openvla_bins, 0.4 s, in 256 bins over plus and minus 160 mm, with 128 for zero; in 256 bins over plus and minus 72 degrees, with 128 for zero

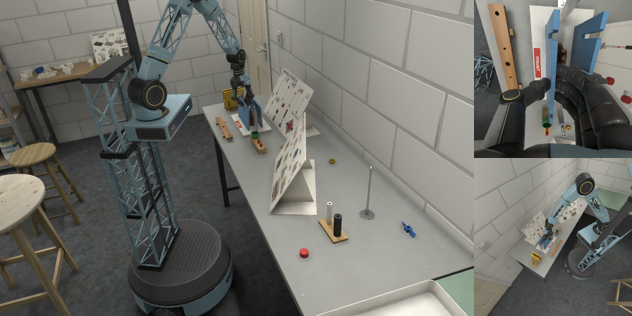R 39 -323 2207, 16 81 56, 96 -27 12, 2, tips 0 -15 176, 30 10 179, 0 11 178, -30 11 178. Base. Camera 1034, -11 -85 -52

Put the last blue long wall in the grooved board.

121 131 128 128 131 123 0 128 128 128 128 128 128 128 128 128 128 128 128 128 128 128
